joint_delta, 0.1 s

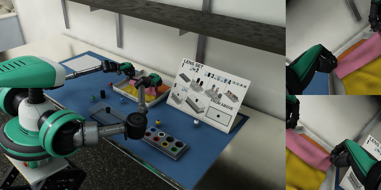R joints 92 35 -79 80 -144 41 -127, 751 -108 94, 49 13 -86, 85 15 51, 0, tips 16 42 123, 21 56 125, 4 57 125, -12 50 122, -28 53 109. L joints 82 28 -62 77 29 -49 45, 756 86 92, 48 -10 -87, -86 14 -49, 0, tips 15 -40 124, 21 -53 126, 4 -52 124, -13 -47 122, -28 -49 109. Torso joints 208. Base. Camera -289 -949 906, 62 56 -55, 67 -75 0

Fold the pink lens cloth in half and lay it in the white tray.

R498512502524493510510501t502514495i499491497m500495498r500501500l500500500 L502515494529499487515500t501485494i499511496m500503499l500499500 B500500500
